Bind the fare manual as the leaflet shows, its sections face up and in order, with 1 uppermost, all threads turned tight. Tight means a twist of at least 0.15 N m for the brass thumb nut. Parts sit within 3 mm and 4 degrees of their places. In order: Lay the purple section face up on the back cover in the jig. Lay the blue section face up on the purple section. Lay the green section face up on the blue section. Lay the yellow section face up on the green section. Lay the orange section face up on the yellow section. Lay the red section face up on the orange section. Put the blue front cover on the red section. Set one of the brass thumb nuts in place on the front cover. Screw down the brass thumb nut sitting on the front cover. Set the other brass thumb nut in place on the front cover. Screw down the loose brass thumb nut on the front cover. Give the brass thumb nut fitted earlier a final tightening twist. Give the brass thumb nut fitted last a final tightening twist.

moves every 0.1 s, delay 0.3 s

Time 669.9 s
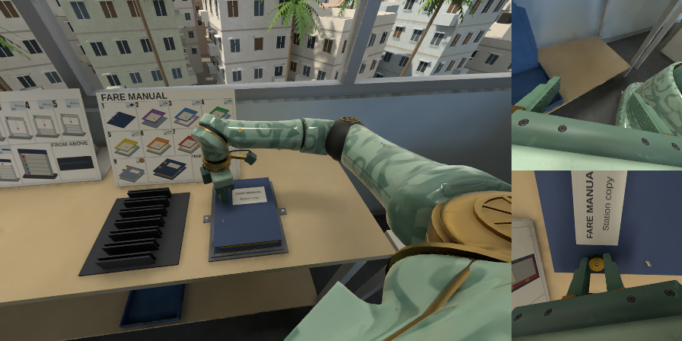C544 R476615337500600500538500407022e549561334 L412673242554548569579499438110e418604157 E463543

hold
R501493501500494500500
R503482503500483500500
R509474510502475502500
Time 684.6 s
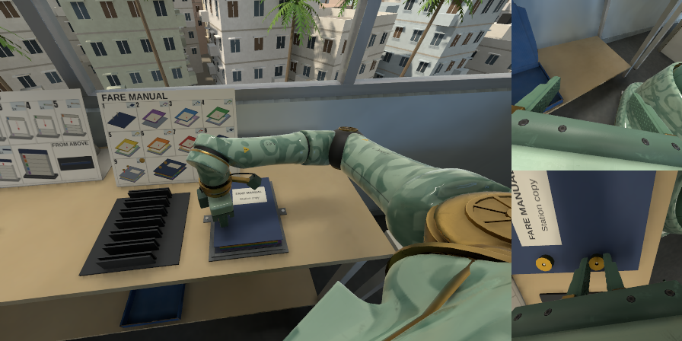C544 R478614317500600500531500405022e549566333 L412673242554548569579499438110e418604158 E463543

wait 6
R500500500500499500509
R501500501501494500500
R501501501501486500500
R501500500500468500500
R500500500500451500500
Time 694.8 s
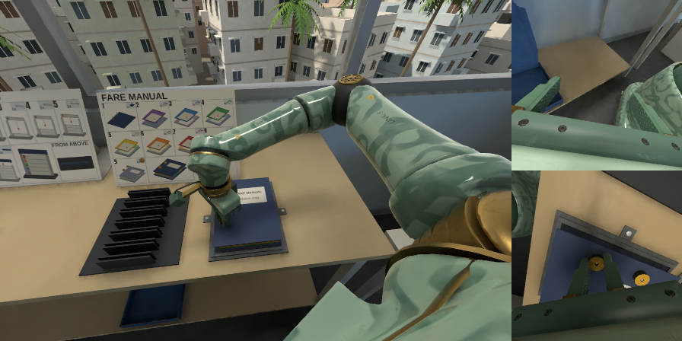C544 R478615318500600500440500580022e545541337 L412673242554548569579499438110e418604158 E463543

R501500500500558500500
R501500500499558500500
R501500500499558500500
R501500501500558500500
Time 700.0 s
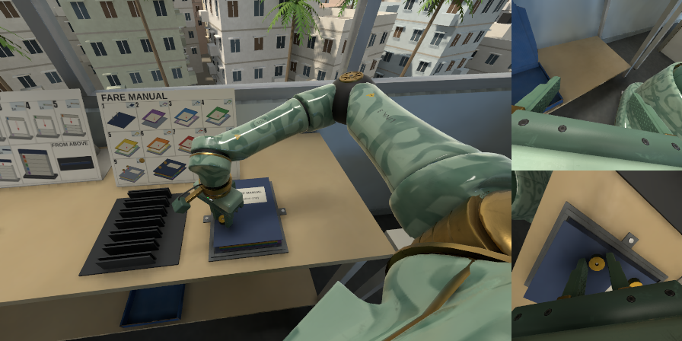C544 R478615317500600500412500547031e545540337 L412673242554548569579499438110e418604158 E463543

R500499500500473500488
R500499500500492500500
R501500499500510500500
R501500499500532500500
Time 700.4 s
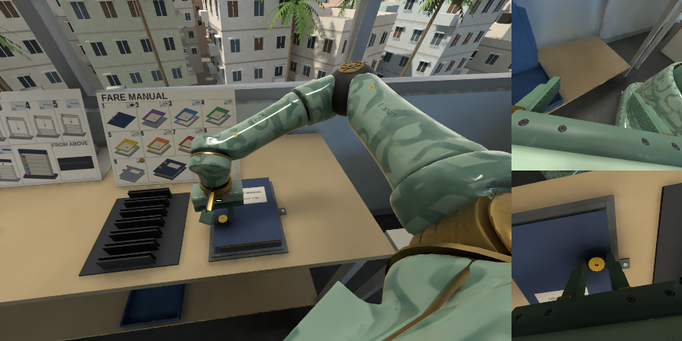C544 R478615318500600500403500477031e544536337 L412673242554548569579499438110e418604158 E463543

R500499500500549500500
R500499500500556500500
R500499500500558500500
R500499500499558500500
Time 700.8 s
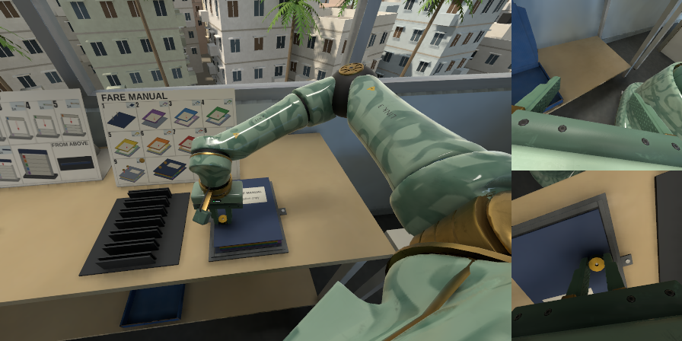C544 R479615317500600500400500505023e544536337 L412673242554548569579499438110e418604158 E463543

R500499500499558500500
R501499500500558500500
R501499500500558500500
R501499500500558500500
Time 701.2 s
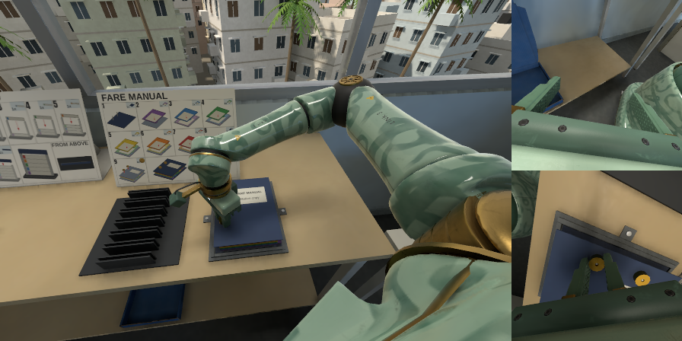C544 R478615317500600500440500580023e546542337 L412673242554548569579499438110e418604158 E463543

R501499500500558500500
R501499500500558500500
R501499500500559501500
R501499500500558501500
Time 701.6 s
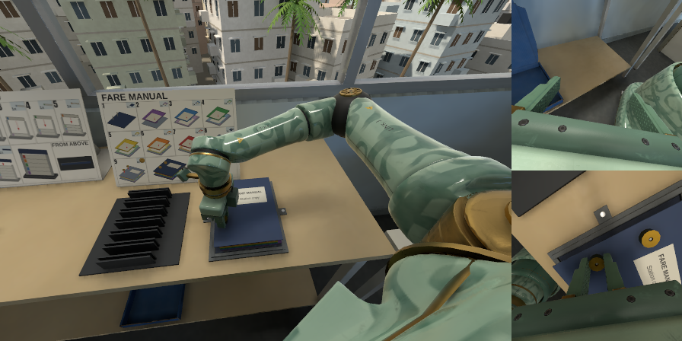C544 R478615317500600500513500599023e547547337 L412673242554548569579499438110e418604158 E463543

R501499500499558500500
R501499500499558500500
R501499500500558500500
R501499501500557500500
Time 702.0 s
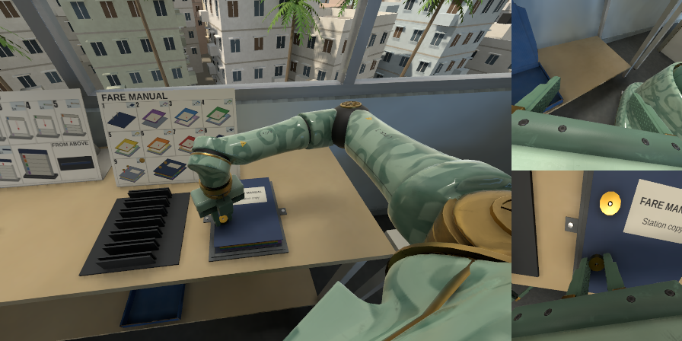C544 R478615317500600500591500542023e548553336 L412673242554548569579499438110e418604158 E463543

R501499501500558500500
R501499501500558500500
R500500500500555500500
R500500500500543500500
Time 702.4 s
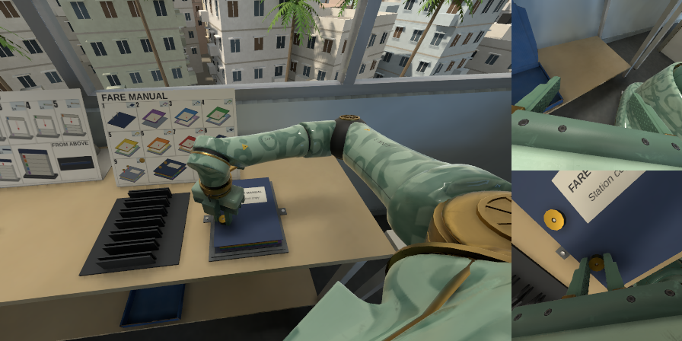C544 R479615317500600500590500456023e549560335 L412673242554548569579499438110e418604158 E463543

R500500500500528501500
R500500500500514501500
hold
hold
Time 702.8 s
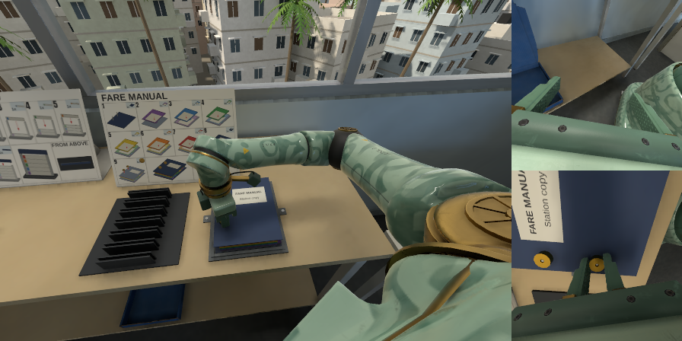C544 R479615317500600500538500408022e549566333 L412673242554548569579499438110e418604158 E463543

R500500501500494500510
R500500501500485500509
R500500500500467500500
R500499499500450500500
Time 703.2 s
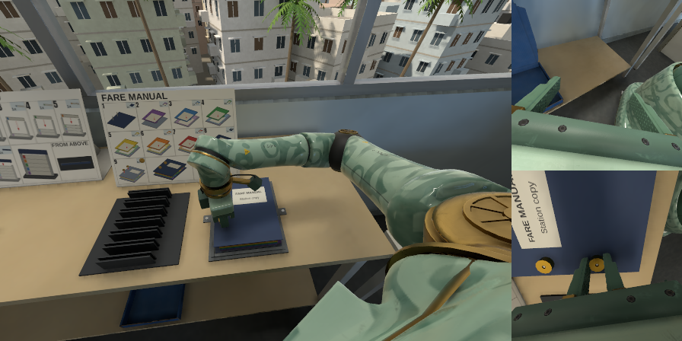C544 R479615317500600500530500405022e549567333 L412673242554548569579499438110e418604158 E463543

R500499499501442500500
R500499499501441500500
R500499499500442500500
R500500500500442500500
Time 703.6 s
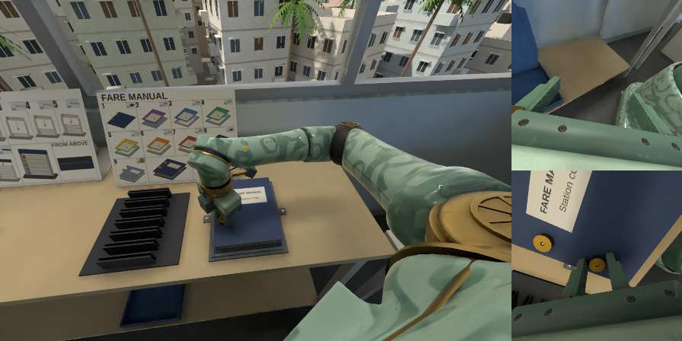C544 R479615318500600500570500429031e549564334 L412673242554548569579499438110e418604158 E463543

R500500500500442500500
R500499499500442500500
R500499499501442500500
R500499500501442500500
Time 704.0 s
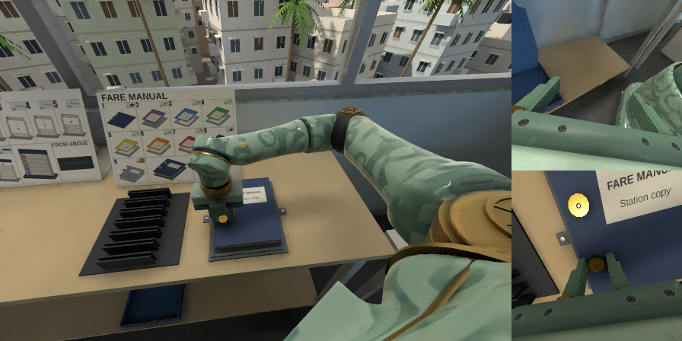C544 R478615318500600500598500521031e549556336 L412673242554548569579499438110e418604158 E463543

R500499500500442500500
R500499499500443500500
R500499499500443500500
R500499500500442500500
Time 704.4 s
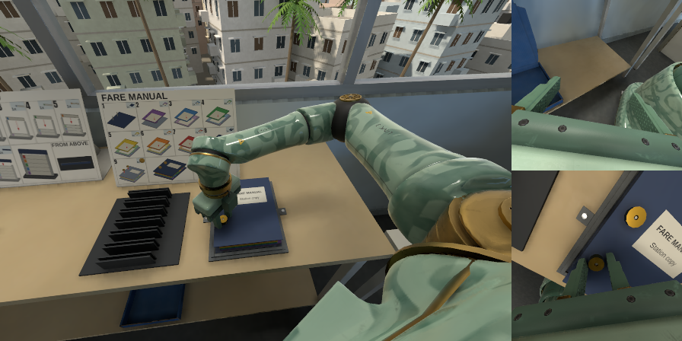C544 R478615318500600500545500589031e547550337 L412673242554548569579499438110e418604158 E463543

R501500500500442500500
R501500499500442500500
R500499499500442500500
R500499500500442500500
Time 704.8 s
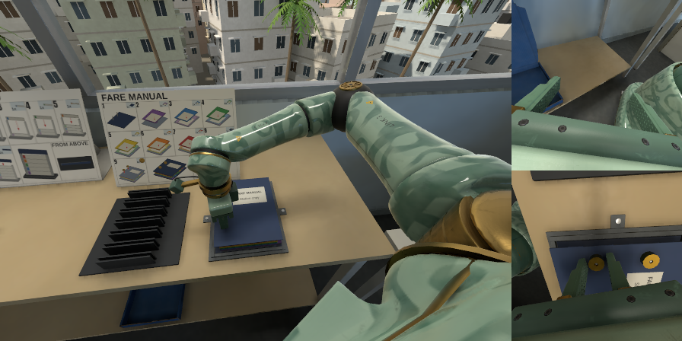C544 R478615318500600500470500595031e546544337 L412673242554548569579499438110e418604158 E463543

R500499500501442500500
R500499500501444500500
R500500500500457500500
R500500499500473500488
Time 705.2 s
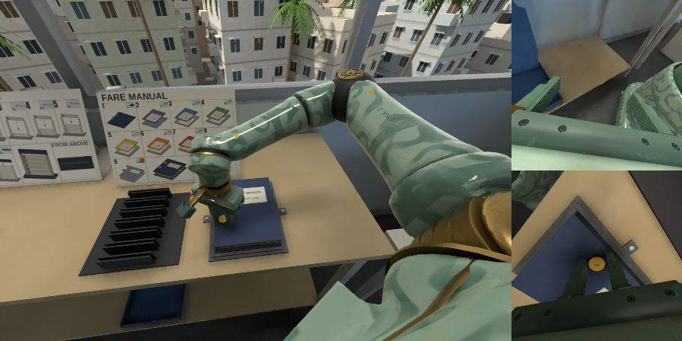C544 R479615318500600500404500527031e545539337 L412673242554548569579499438110e418604158 E463543

R500499500500492500500
R500499500500510500500
R500499500500532500500
R500499500499550500500
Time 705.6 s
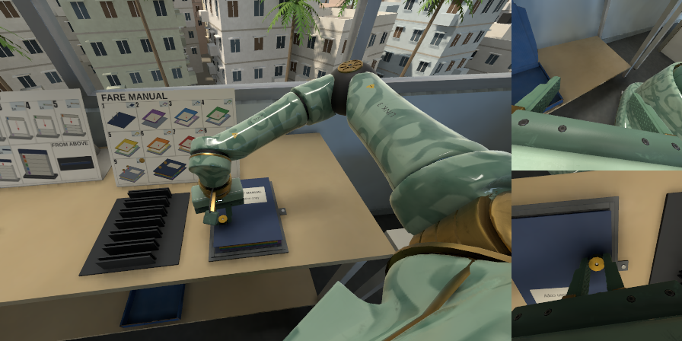C544 R478615317500600500404500473022e544535337 L412673242554548569579499438110e418604158 E463543

R500499500499557500500
R501499500500558500500
R501499500500558500500
R500499500500558501500
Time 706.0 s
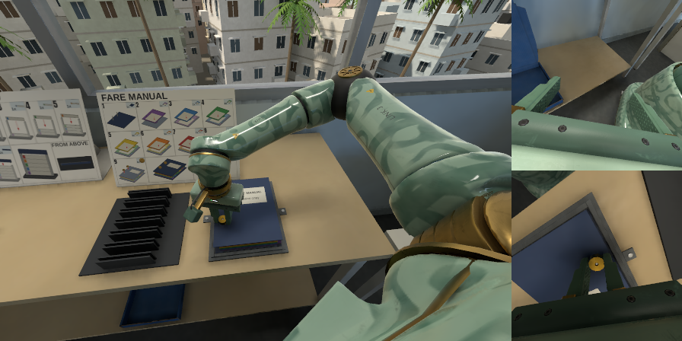C544 R478615317500600500404501527022e544538337 L412673242554548569579499438110e418604158 E463543

R500499500500558500500
R500499500500558500500
R500499500500558500500
R501499500500557500500
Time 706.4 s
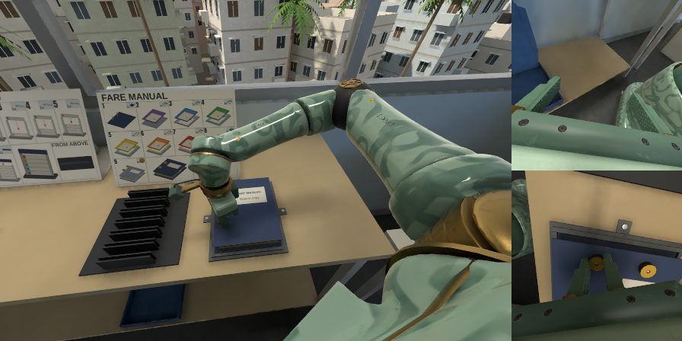C544 R478615317500600500450500587022e546543337 L412673242554548569579499438110e418604158 E463543

R501499500500558501500
R501499501500558501500
R500499501499558500500
R500499501499558500500
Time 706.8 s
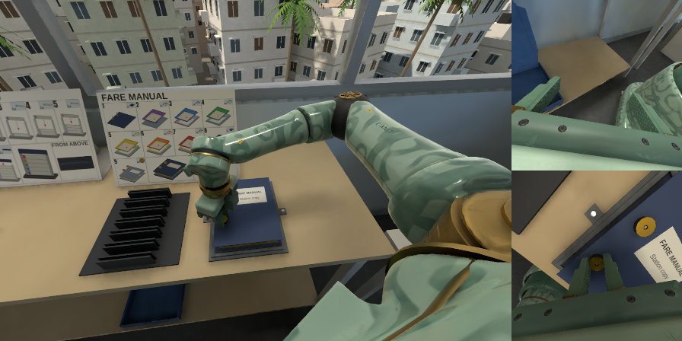C544 R479615317500600500545500589022e547549337 L412673242554548569579499438110e418604158 E463543

R501499501500558500500
R501499501500558500500
R501499501500558500500
R501500501500558500500
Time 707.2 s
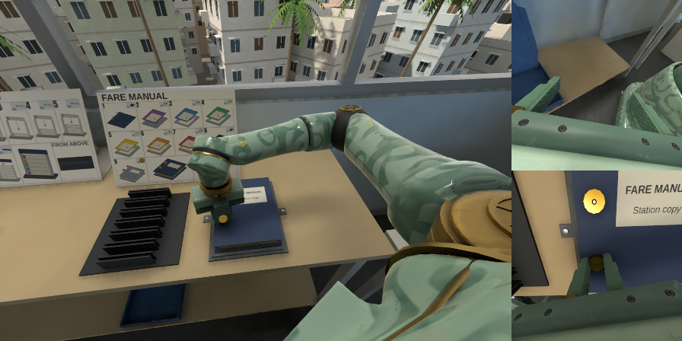C544 R478615317500600500598500521022e549555336 L412673242554548569579499438110e418604158 E463543

R501500501500558500500
R501500501500556500500
R501500501500543500500
R501500501500528500500
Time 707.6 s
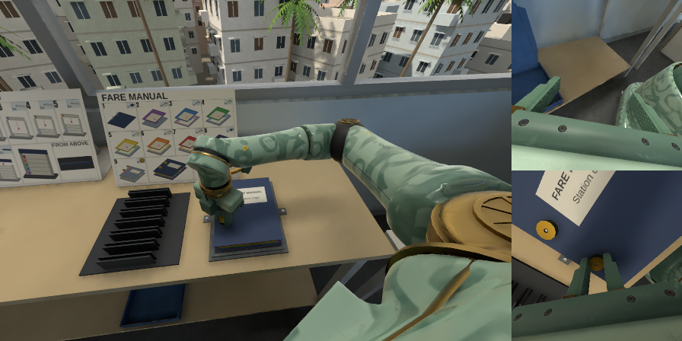C544 R478615317500600500585500447022e549562334 L412673242554548569579499438110e418604158 E463543

R501500501500514500500
hold
hold
R500500500500500500500
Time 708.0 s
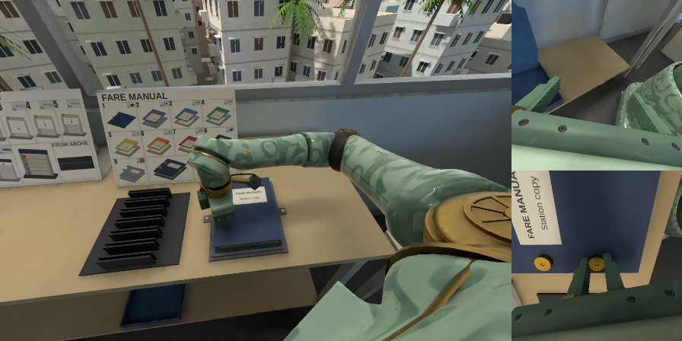C543 R478615317500600500532500405022e549567333 L412673242554548569579499438110e418604158 E463543

hold
hold
hold
R500500500500500500500
hold
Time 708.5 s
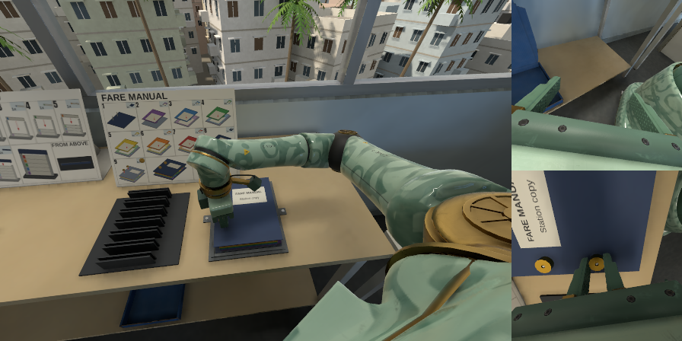C544 R478615317500600500530500405022e549568333 L412673242554548569579499438110e418604158 E463543

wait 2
R500500500500499500509
R501500500500493500500
R501500501500485500500
R501499500501469500500
R500499500501455500500
R500499500500448500500
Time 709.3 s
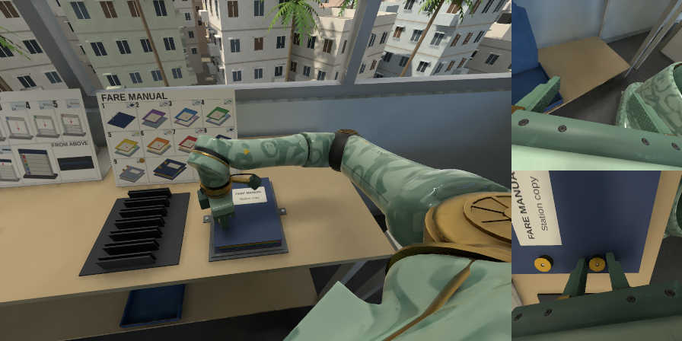C544 R478615317500600500537500407031e549567333 L412673242554548569579499438110e418604158 E463543

R500499500500446500500
R500499499501447500500
R500499499501447500500
R500499500500446500500
